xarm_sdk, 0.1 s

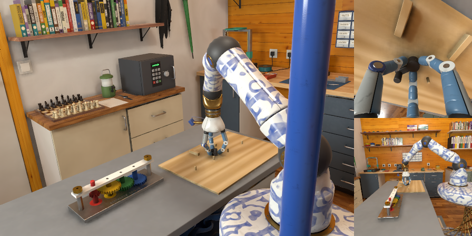R 565 -98 27, 0 1 -100, 18 -98 -1, 26, tips 0 -21 147, 18 11 147, -19 11 147. Base. Camera -392 524 573, 85 -41 -33, -46 -89 -7
arm.set_servo_cartesian([565.4, -98.0, 26.6, -179.6, 0.1, 10.6])
arm.set_gripper_position(158)
arm.move_thumb(0.0, -20.7, 146.7)
arm.move_index(18.2, 10.7, 146.9)
arm.move_middle(-18.7, 11.0, 146.5)
base.move(0.0, 0.0, 0.0)

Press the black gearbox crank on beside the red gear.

arm.set_servo_cartesian([565.5, -98.3, 25.9, -179.6, 0.0, 10.6])
arm.set_gripper_position(109)
arm.move_thumb(0.0, -18.2, 146.2)
arm.move_index(15.7, 8.7, 146.9)
arm.move_middle(-14.7, 8.0, 146.5)
base.move(0.2, 0.1, 0.0)
